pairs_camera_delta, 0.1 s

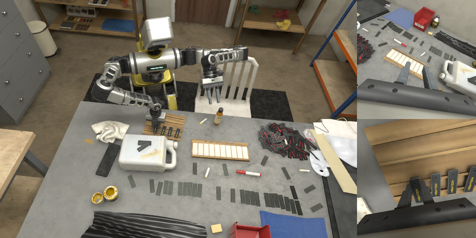R -138 46 1347, -5 63 78, 99 15 -5, 24. L 185 -91 1123, 16 98 9, -97 17 -18, 32. Base. Camera 1848, 4 -59 -81

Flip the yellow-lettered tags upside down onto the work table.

R: position x=+8 y=-3 z=-7 rotation rx=-0.1 ry=+0.8 rz=+1.0 grip=-24 | base forward=+0 left=+0 turn_left=+0.0
